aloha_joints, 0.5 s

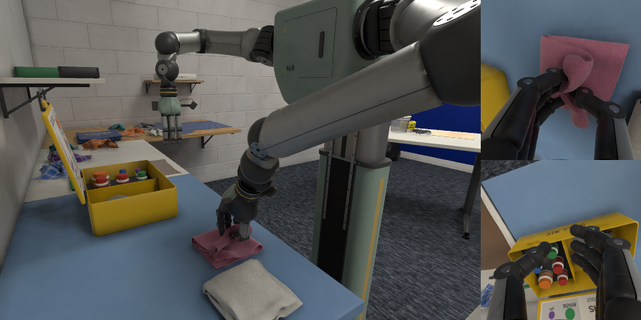R joints 117 72 -123 125 -80 3 60, 405 -367 215, 1 0 -100, 17 99 0, 26, tips 0 -23 145, 23 21 147, 0 21 146, -23 21 147. L joints 73 43 -112 117 -35 -12 61, 385 40 55, 1 -51 -86, -1 86 -51, 4, tips 0 17 143, 23 8 143, 0 -4 148, -23 4 144. Torso joints 773. Base. Camera 676 580 412, -49 -83 -28, -86 51 1
[1.282, 0.755, -1.948, 2.035, -0.612, -0.218, 1.063, 0.03, 0.000, 0.017, 0.143, 0.023, 0.008, 0.143, 0.000, -0.004, 0.148, -0.023, 0.004, 0.144, 2.049, 1.259, -2.139, 2.183, -1.390, 0.045, 1.055, 0.20, 0.000, -0.023, 0.145, 0.023, 0.021, 0.147, 0.000, 0.021, 0.146, -0.023, 0.021, 0.147, 0.773, 0.000, 0.000, 0.000]

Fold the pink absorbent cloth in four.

[1.250, 0.784, -1.957, 2.013, -0.565, -0.196, 1.001, 0.00, 0.000, 0.002, 0.136, 0.023, 0.010, 0.142, 0.000, 0.011, 0.141, -0.023, 0.010, 0.141, 2.049, 1.259, -2.139, 2.184, -1.390, 0.044, 1.056, 0.20, 0.000, -0.023, 0.145, 0.023, 0.021, 0.147, 0.000, 0.021, 0.146, -0.023, 0.021, 0.147, 0.773, 0.000, 0.000, 0.000]
